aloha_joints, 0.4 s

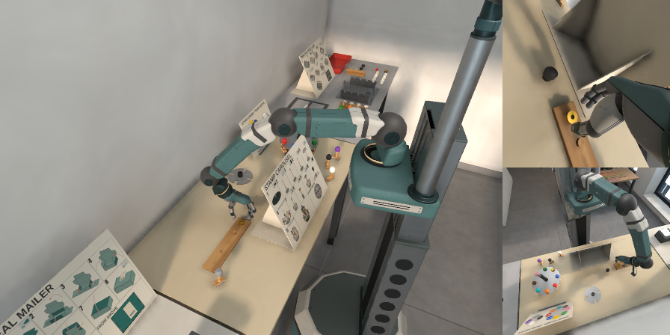R joints -11 82 57 79 170, 541 85 60, -4 9 -99, -95 -32 0, 42, tips 15 18 125, 24 76 125, 7 76 125. Torso joints 796. Base. Camera 232 1128 1139, 20 -77 -61, -97 -26 1
[-0.195, 1.428, 0.997, 1.373, 2.975, 0.44, 0.015, 0.018, 0.125, 0.024, 0.076, 0.125, 0.007, 0.076, 0.125, 0.796, 0.000, 0.000, 0.000]

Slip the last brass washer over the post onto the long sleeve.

[-0.194, 1.519, 0.904, 1.374, 2.974, 0.33, 0.015, 0.025, 0.125, 0.024, 0.071, 0.125, 0.007, 0.071, 0.125, 0.796, 0.000, 0.000, 0.000]
